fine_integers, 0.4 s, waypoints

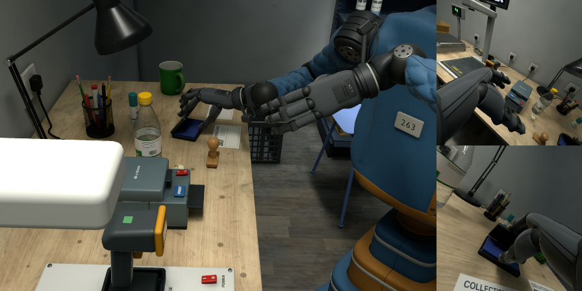R 324 -576 46, 27 -49 -83, 40 -73 56, 51, tips 17 19 126, 27 88 128, 6 84 125, -18 109 119. L 431 -188 282, 6 -82 -58, -100 -7 1, 94, tips 17 9 123, 29 -101 125, 6 -102 125, -17 -101 121. Camera 1076 268 673, -60 -60 -53, -72 70 2
32359,-57600,4594,24840,6333,1956,5090,1734,1871,12639,2720,8770,12805,560,8450,12450,-1823,10920,11899,43132,-18801,28158,17153,-15886,8845,9376,1676,865,12303,2856,-10110,12460,560,-10213,12501,-1748,-10126,12078

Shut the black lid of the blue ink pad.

32146,-57230,4504,24478,6237,2076,4724,1691,1213,12414,2640,8002,12506,560,8039,12485,-1615,8686,12152,43136,-18803,28151,17151,-15886,8845,9391,1662,876,12299,2897,-10111,12459,560,-10193,12503,-1786,-10142,12075
